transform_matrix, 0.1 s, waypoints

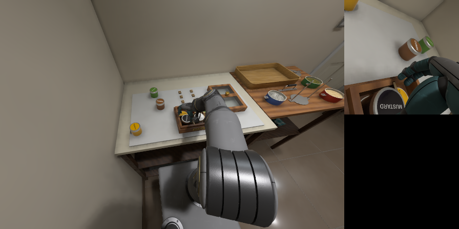R 376 7 97, 0 -1 -100, 83 56 0, 66, tips 12 0 104, 20 78 105, 5 79 105. Base. Camera 14 145 587, 62 -11 -78, -18 -98 0
matrix: -0.564 0.826 0.000 0.376 0.826 0.564 -0.006 0.007 -0.005 -0.004 -1.000 0.097; gripper: 0.066; thumb: 0.012 0.000 0.104; index: 0.020 0.078 0.105; middle: 0.005 0.079 0.105
base: 0.000 0.000 0.000

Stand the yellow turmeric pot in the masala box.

matrix: -0.571 0.821 -0.002 0.377 0.821 0.571 0.001 0.088 0.002 -0.001 -1.000 0.111; index: 0.020 0.079 0.105
base: 0.001 0.001 0.000
